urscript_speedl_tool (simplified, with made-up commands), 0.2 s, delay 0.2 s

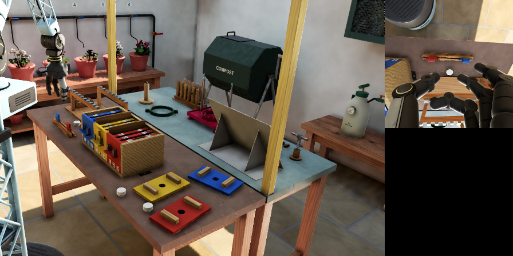R -624 636 1801, 3 99 10, -63 -6 77, 40, tips 0 -33 176, 30 67 178, 0 30 178, -30 -23 134. Base. Camera 832, 3 40 92, 100 -7 0

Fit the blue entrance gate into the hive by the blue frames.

speedl(in_tool([0.015, 0.117, 0.171, -0.01, -0.02, 0.00]), a=5)
rq_move(188)
set_thumb([0.000, 0.000, 0.000])
set_index([0.000, 0.000, 0.000])
set_middle([0.000, 0.000, 0.000])
set_ring([0.000, 0.000, 0.000])
set_base([0.000, 0.000, 0.00])
